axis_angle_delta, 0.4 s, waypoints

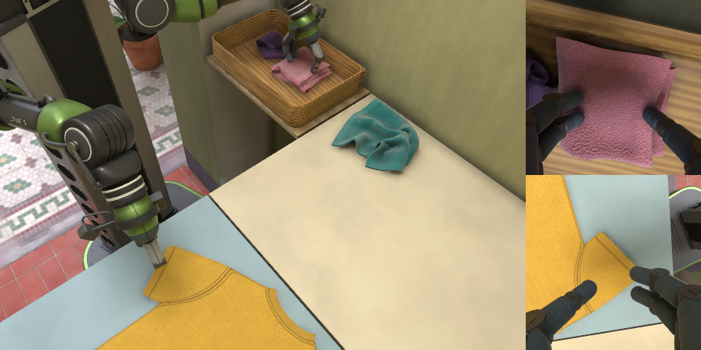R 331 -229 113, 0 0 -100, -90 43 0, 33, tips 0 -26 145, 12 25 147, -12 25 147. L 256 444 42, 1 8 -100, 98 -21 -1, 59, tips 0 39 145, 12 -38 147, -12 -37 147. Base. Camera 683 -412 776, -33 51 -79, 84 54 0

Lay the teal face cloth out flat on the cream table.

right position: 0.0 0.0 0.0; gripper: 3.4; thumb: 0.0 0.0 0.1; index: 0.0 0.0 0.0; middle: 0.0 0.0 0.0
left position: 1.6 -0.6 3.8; rotation: 0.39 -0.61 -0.69 5.0; gripper: 4.2; thumb: 0.0 -1.3 -0.2; index: 0.0 1.0 -0.1; middle: 0.0 1.1 -0.1
base: 0.0 0.0 0.0
